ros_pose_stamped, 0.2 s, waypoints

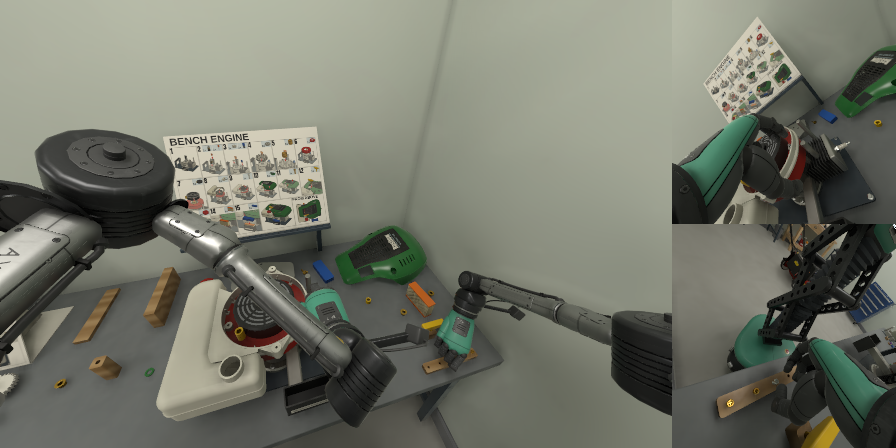R 380 -323 35, 0 0 -100, -84 54 0, 9, tips 18 29 107, 18 64 108, 6 43 74, -10 41 66, -22 39 59. L 349 23 274, 31 16 -94, -88 -32 -34, 69, tips 15 -5 124, 24 -89 126, 6 -89 125, -10 -40 66, -21 -39 60. Base. Head 0 35. Camera 95 0 703, 81 0 -59, 0 -100 0
right_pose: {position: {x: 0.3803, y: -0.3230, z: 0.0346}, orientation: {x: 0.480, y: -0.877, z: 0.000, w: 0.002}}
right_gripper: {position: 0.0093}
right_thumb: {thumb_x: 0.0175, thumb_y: 0.0294, thumb_z: 0.1067}
right_index: {index_x: 0.0179, index_y: 0.0640, index_z: 0.1079}
right_middle: {middle_x: 0.0064, middle_y: 0.0433, middle_z: 0.0737}
right_ring: {ring_x: -0.0102, ring_y: 0.0406, ring_z: 0.0661}
right_little: {little_x: -0.0218, little_y: 0.0393, little_z: 0.0591}
left_pose: {position: {x: 0.3488, y: 0.0226, z: 0.2740}, orientation: {x: -0.808, y: 0.563, z: -0.082, w: 0.155}}
left_gripper: {position: 0.0691}
left_thumb: {thumb_x: 0.0154, thumb_y: -0.0046, thumb_z: 0.1244}
left_index: {index_x: 0.0238, index_y: -0.0886, index_z: 0.1257}
left_middle: {middle_x: 0.0059, middle_y: -0.0888, middle_z: 0.1250}
left_ring: {ring_x: -0.0096, ring_y: -0.0399, ring_z: 0.0659}
left_little: {little_x: -0.0211, little_y: -0.0390, little_z: 0.0596}
base: {forward: 0.0000, left: 0.0000, turn_left: 0.000}
head: {pan: 0.001, tilt: 0.619}

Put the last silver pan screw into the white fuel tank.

right_pose: {position: {x: 0.3806, y: -0.3235, z: 0.0250}, orientation: {x: 0.478, y: -0.878, z: 0.001, w: 0.001}}
right_gripper: {position: 0.0098}
right_thumb: {thumb_x: 0.0175, thumb_y: 0.0293, thumb_z: 0.1067}
right_index: {index_x: 0.0178, index_y: 0.0647, index_z: 0.1079}
right_middle: {middle_x: 0.0063, middle_y: 0.0434, middle_z: 0.0739}
right_ring: {ring_x: -0.0102, ring_y: 0.0407, ring_z: 0.0663}
right_little: {little_x: -0.0206, little_y: 0.0392, little_z: 0.0582}
left_pose: {position: {x: 0.3488, y: 0.0227, z: 0.2738}, orientation: {x: -0.808, y: 0.563, z: -0.082, w: 0.155}}
left_gripper: {position: 0.0688}
left_thumb: {thumb_x: 0.0155, thumb_y: -0.0043, thumb_z: 0.1244}
left_index: {index_x: 0.0237, index_y: -0.0884, index_z: 0.1257}
left_middle: {middle_x: 0.0068, middle_y: -0.0893, middle_z: 0.1259}
left_ring: {ring_x: -0.0096, ring_y: -0.0405, ring_z: 0.0657}
left_little: {little_x: -0.0209, little_y: -0.0389, little_z: 0.0597}
base: {forward: -0.0004, left: 0.0001, turn_left: 0.000}
head: {pan: 0.002, tilt: 0.619}
